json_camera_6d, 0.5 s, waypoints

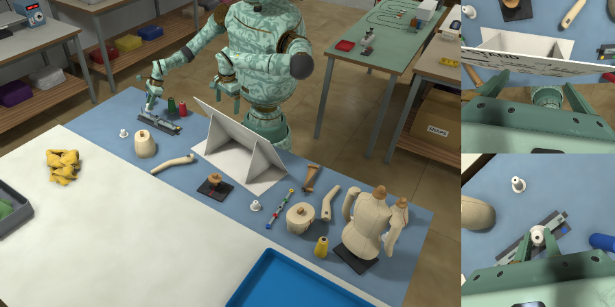R -416 -244 1846, -37 82 44, -49 -57 65, 25. L -14 -203 1515, 0 75 66, -63 -51 59, 110. Base. Camera 1135, 0 -75 -66
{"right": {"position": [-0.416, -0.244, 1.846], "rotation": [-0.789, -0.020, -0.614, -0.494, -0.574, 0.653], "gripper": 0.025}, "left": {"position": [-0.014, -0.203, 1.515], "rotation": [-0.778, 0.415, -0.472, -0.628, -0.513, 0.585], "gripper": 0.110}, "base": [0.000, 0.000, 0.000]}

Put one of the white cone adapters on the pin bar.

{"right": {"position": [-0.416, -0.227, 1.860], "rotation": [-0.789, -0.022, -0.614, -0.494, -0.573, 0.654], "gripper": 0.000}, "left": {"position": [-0.014, -0.203, 1.515], "rotation": [-0.778, 0.415, -0.472, -0.628, -0.513, 0.585], "gripper": 0.110}, "base": [0.000, 0.000, 0.000]}
